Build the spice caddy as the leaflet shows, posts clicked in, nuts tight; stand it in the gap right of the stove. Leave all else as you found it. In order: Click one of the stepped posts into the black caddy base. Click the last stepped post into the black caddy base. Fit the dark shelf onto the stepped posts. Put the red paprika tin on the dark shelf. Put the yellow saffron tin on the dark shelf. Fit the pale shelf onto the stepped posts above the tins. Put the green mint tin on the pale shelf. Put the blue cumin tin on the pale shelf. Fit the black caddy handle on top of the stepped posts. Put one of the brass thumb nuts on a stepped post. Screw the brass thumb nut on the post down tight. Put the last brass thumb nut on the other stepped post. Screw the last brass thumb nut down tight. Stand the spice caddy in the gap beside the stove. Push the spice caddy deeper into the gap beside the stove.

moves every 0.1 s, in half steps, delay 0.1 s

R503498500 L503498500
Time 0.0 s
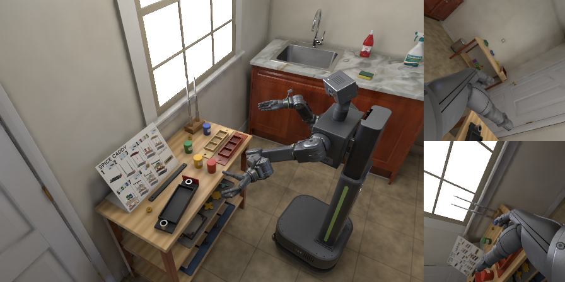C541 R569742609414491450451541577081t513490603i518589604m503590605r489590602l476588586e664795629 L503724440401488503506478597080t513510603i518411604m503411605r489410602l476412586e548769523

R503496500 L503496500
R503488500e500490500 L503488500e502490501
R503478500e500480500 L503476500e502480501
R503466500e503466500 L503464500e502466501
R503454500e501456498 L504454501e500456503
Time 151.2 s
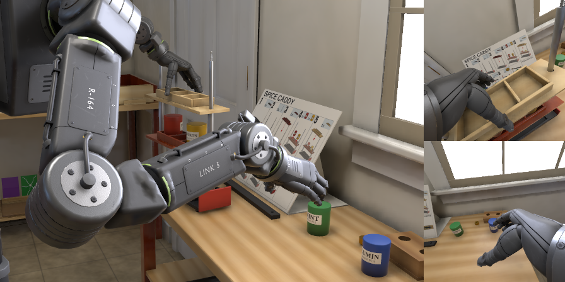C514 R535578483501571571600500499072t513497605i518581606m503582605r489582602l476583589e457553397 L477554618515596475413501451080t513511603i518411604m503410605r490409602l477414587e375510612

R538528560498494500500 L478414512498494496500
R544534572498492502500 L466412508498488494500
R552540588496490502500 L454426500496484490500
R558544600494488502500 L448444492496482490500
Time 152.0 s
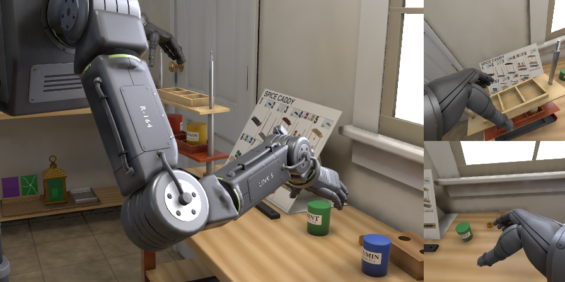C514 R551592512490574567599503511072t513497605i518581606m503582605r489582602l476583589e481565420 L465535618526594476421506439080t513511603i518411604m503410605r490409602l477414587e361504609

R547538618500480500500 L440518480496480488500
R545532616504482496500 L438530480494476486500
R542528602508486496500 L436546480492472484500
R536526584510490494500 L434562480490470482500
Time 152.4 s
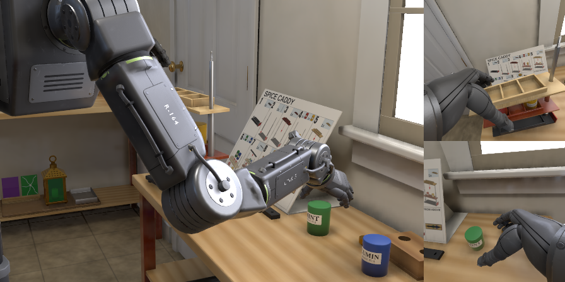C514 R559598531483573566597503522072t513497605i518581606m503582605r489582602l476583589e494567437 L455538616536591478430511429080t513511603i518411604m503410605r490409602l477414587e349503603

R526524560 L434576482486466480500
R514522540506498496500 L436586482484464480500
R506516520 L438592482480462480500
L440596482478460480500
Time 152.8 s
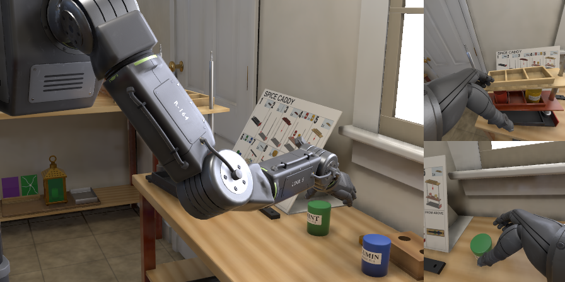C514 R563602542482571568597500526072t513497605i518581606m503582605r489582602l476583589e498566449 L445551614550584480447512416080t513511603i518411604m503410605r490409602l477414587e338501595

Re500500508 L440596480478460482500e476516478
L440594480478462482500
L442584478480466484500
L446572478484472488500
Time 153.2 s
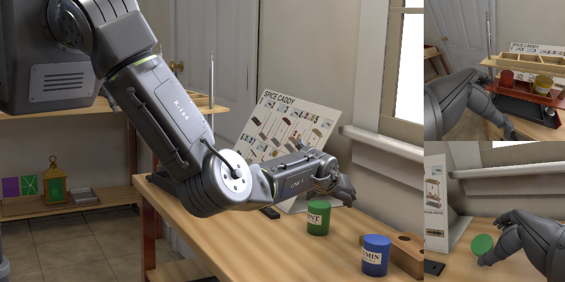C514 R563603542482571568597500526072t513497605i518581606m503582605r489582602l476583589e498566450 L436566611563576483469505405080t513511603i518411604m503410605r490409602l477414587e334502590

L452558480488478492500
L462544482492486494500
L476526486
hold
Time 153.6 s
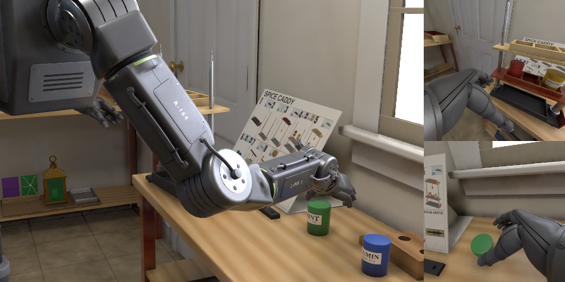C514 R563603542482571568597500526072t513497605i518581606m503582605r489582602l476583589e498566450 L428576608569571486480500402080t513511603i518411604m503410605r490409602l477414587e332504588

L494504496
hold
hold
hold
hold
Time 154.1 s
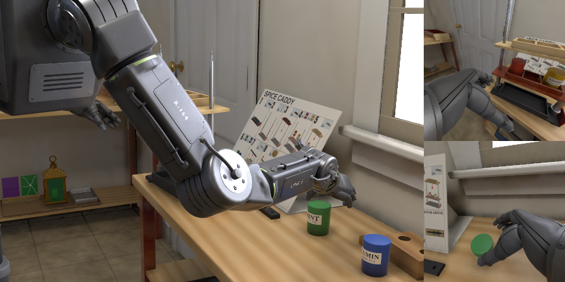C514 R563603542482571568597500526072t513497605i518581606m503582605r489582602l476583589e498566450 L427577608569571486481500402080t513511603i518411604m503410605r490409602l477414587e331504588

hold
R500498496
hold
L500498496
R500498496
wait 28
R498514508
R496530518
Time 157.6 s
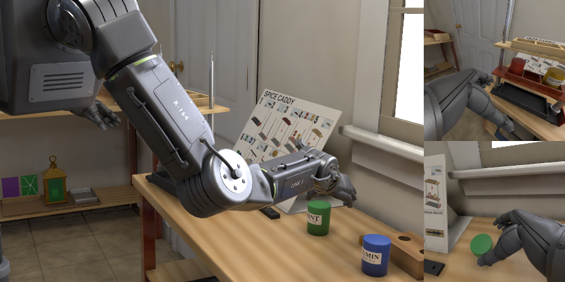C514 R563603542482571568597500526072t513497605i518581606m503582605r489582602l476583589e498566450 L428577608569571486481500402080t513511603i518411604m503410605r490409602l477414587e331504588

R494544528500500502500
R492550530
R494544526
R494538520
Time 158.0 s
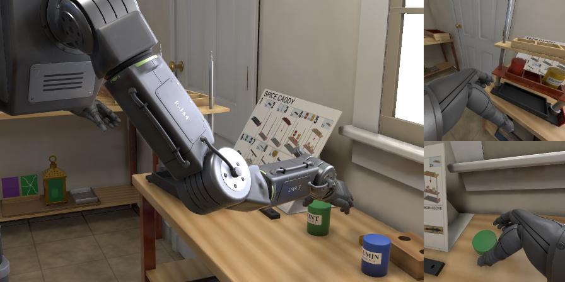C514 R562609546482571568597500526072t513497605i518581606m503582605r489582602l476583589e498566455 L428577608569571486481500402080t513511603i518411604m503410605r490409602l477414587e331504588

R496528516
R496522512
R496514506
hold
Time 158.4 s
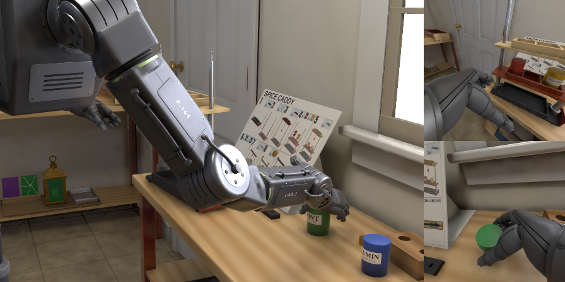C514 R561615549481571568597501526072t513497605i518581606m503582605r489582602l476583589e498566460 L428577608569571486481500402080t513511603i518411604m503410605r490409602l477414587e331504588

hold
R500500498
hold
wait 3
Rt500505500i500496500m500495500r500495500l500498501
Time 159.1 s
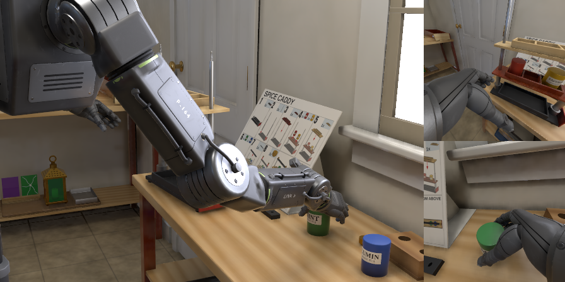C514 R561616550482571568597501526072t513497605i518581606m503582605r489582602l476583589e498566460 L428577608569571486481500402080t513511603i518411604m503410605r490409602l477414587e331504588

Rt500510500i500490500m500489500r500489500l500493503
Rt500510500i500490500m500488500r500488500l500492503
Rt500509500i500491500m500495500r500495500l500490502
Rt500503500i500497500m500496500r500496500l500496501
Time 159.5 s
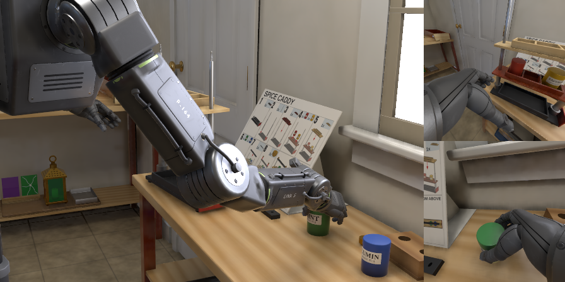C514 R561616550482571568597500526053t513506605i518571606m503571606r489571602l477575592e498566460 L428577608569571486481500402080t513511603i518411604m503410605r490409602l477414587e331504588

Rt500499500i500501500m500499500r500496500l500495500
Rt501520498i499491499m500493499r500495500l500496500
Rt503541488i499479496m500488497
Rt505552478i499471493m501484496
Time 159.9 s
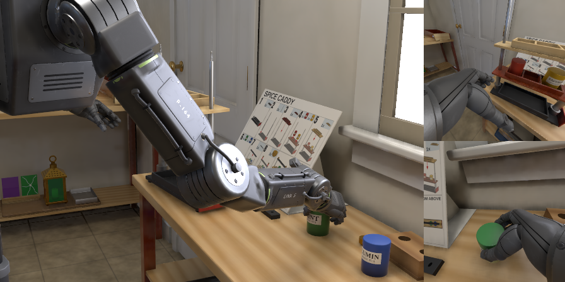C514 R561616550482571568597500526048t513509605i518570606m503570605r489567602l477568592e498566460 L428577608569571486481500402080t513511603i518411604m503410605r490409602l477414587e331504588

Rt504548480i499472493m501484496r501492499
Rt503543483i499473494m501481496r501493499l500496500
Rt502535489i500478496m500485497r500495499
Rt500527493i500482497m500488498
Rt499519497i500488499m501491499r500497500
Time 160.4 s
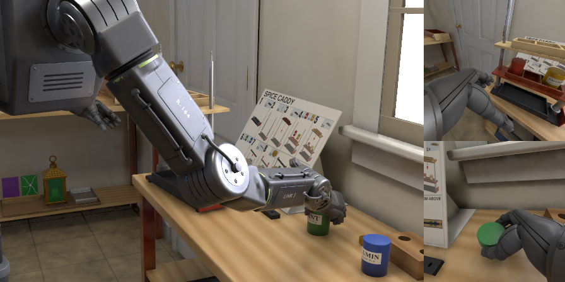C514 R561616550482571568597500526047t514511605i517570606m503570605r489566602l477565592e498566460 L428577608569571486481500402080t513511603i518411604m503410605r490409602l477414587e331504588

Rt499513498i500491499m501493499r501498500
Rt499510499i500494499m501494499r501499500
Rt499508499i500495499r500499500
Rt499507500i500496500m500495500
